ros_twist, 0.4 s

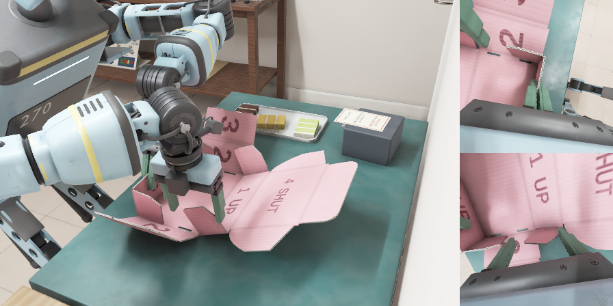R 593 -144 70, 1 13 -99, 100 3 2, 86. L 447 -88 50, 1 -41 -91, -100 -1 -1, 3. Base. Camera 942 -665 583, -39 75 -54, 90 43 -5

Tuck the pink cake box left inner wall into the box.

right_twist: {linear: {x: -0.071, y: 0.003, z: 0.037}, angular: {x: 0.00, y: 0.00, z: 0.00}}
right_gripper: {position: 0.084}
left_twist: {linear: {x: 0.000, y: 0.000, z: 0.000}, angular: {x: 0.00, y: 0.00, z: 0.00}}
left_gripper: {position: 0.000}
cmd_vel: {linear: {x: 0.000, y: 0.000}, angular: {z: 0.000}}
